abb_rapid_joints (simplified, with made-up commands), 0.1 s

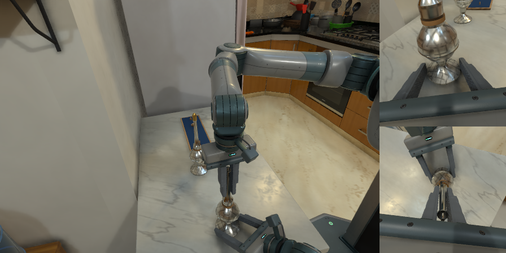R joints 101 30 -98 97 99 -87 162, 621 -131 180, 0 0 -100, 99 -11 0, 17. L joints 35 16 -49 98 -120 49 -24, 620 -128 17, 29 -84 -46, -95 -32 0, 78. Torso joints 654. Base. Camera 823 232 667, -24 -81 -54, -94 34 -9
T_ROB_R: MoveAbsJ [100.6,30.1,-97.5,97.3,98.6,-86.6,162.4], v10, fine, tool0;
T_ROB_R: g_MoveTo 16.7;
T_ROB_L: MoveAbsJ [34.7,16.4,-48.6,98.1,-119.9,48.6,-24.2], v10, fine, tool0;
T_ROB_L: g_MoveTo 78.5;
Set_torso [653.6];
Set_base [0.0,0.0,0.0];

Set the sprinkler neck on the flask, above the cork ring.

T_ROB_R: MoveAbsJ [100.6,30.1,-97.6,97.2,98.6,-86.6,162.8], v10, fine, tool0;
T_ROB_R: g_MoveTo 0.2;
T_ROB_L: MoveAbsJ [34.7,16.4,-48.6,98.1,-120.0,48.6,-24.2], v10, fine, tool0;
T_ROB_L: g_MoveTo 68.4;
Set_base [0.0,-0.1,0.0];
